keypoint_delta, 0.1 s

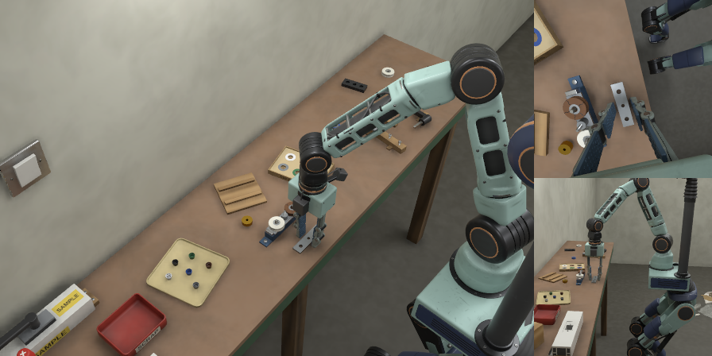R 98 1165 894, 0 100 0, 76 0 -65, 36. Base. Camera 1186, 0 73 68, 100 0 0

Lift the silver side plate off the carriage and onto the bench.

R500494500497499503503499497 B500500500
